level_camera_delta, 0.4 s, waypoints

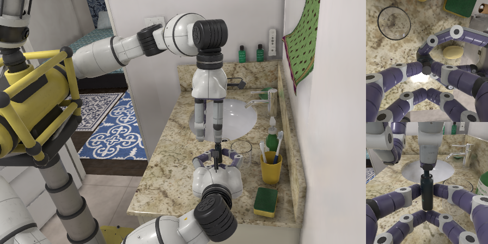R 32 683 811, 10 27 96, 99 1 -11, 16, tips 29 -20 234, 29 22 234, -29 7 234, -29 -11 234. L 9 583 832, -11 98 -17, -11 -18 -98, 14, tips 29 18 235, 29 -21 234, -29 -10 233, -29 10 233. Camera 1657, -8 53 85, 99 14 0

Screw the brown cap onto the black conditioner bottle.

R500500501500500500485t500526488i500460480m500462478r500538479 L500502498518500497486t500473487i500541480m500536480r500464480
